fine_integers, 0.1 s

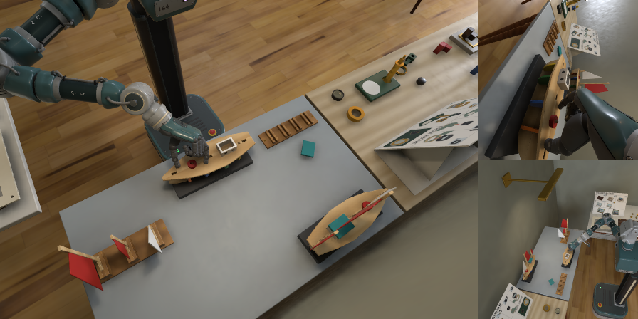R 532 -181 105, 59 -25 -77, 40 91 2, 43, tips 15 7 125, 15 86 125, 6 43 73, -10 41 63, -22 39 58. Base. Camera 874 -294 825, -34 29 -89, 55 83 6
53158,-18078,10518,5138,23954,-1662,4275,1468,696,12451,1540,8608,12491,608,4335,7276,-997,4135,6342,-2166,3896,5849,0,0,0

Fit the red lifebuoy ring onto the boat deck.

53137,-18112,10859,5139,23949,-1654,4493,1557,307,12368,1544,8362,12531,581,4330,7394,-997,4133,6500,-2139,3901,5875,1,8,0
